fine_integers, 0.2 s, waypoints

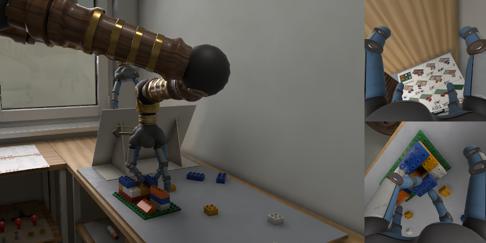R 527 -52 81, 0 -5 -100, 100 7 -1, 30, tips 0 -25 178, 116 0 176, -1 25 178, -116 0 177. L 726 556 252, 10 -23 -97, 92 38 0, 195, tips 0 110 179, 110 0 179, 0 -110 179, -110 0 179. Base. Camera 33 -1056 469, 52 84 -18, 85 -52 2
52653,-5228,8144,21258,22724,-580,3019,0,-2505,17772,11614,3,17646,-73,2474,17778,-11580,9,17664,72559,55560,25233,16222,24313,-2008,19540,0,10971,17885,10980,0,17880,-2,-10981,17880,-10983,0,17879,0,0,0

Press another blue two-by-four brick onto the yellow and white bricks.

53606,-5005,10602,21277,22683,-519,3858,0,-2946,17817,12715,3,17096,-73,3006,17823,-12730,9,17064,72498,55581,25269,16358,24181,-1998,19540,0,10972,17885,10982,0,17879,-2,-10982,17879,-10983,0,17879,-37,-22,-2
